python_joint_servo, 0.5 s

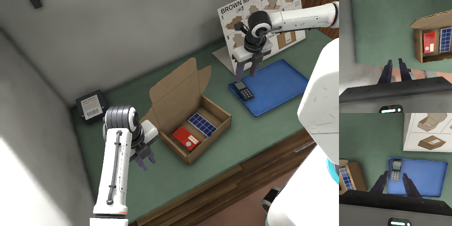R joints 116 49 -109 98 -78 87 -112, 494 -269 104, 10 -4 -99, -37 -93 0, 53. L joints 112 47 -95 92 105 -100 44, 480 254 148, 0 0 -100, -3 -100 0, 23. Torso joints 295. Base. Camera 146 326 833, 50 -30 -81, -67 -72 -15
right.servo_j([2.033, 0.854, -1.903, 1.715, -1.369, 1.516, -1.953])
right.gripper.move(0.053)
left.servo_j([1.947, 0.818, -1.666, 1.609, 1.839, -1.737, 0.770])
left.gripper.move(0.023)
torso.move(0.295)
base.move(0.000, 0.000, 0.000)

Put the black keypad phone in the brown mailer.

right.servo_j([1.987, 0.870, -1.933, 1.731, -1.411, 1.461, -1.947])
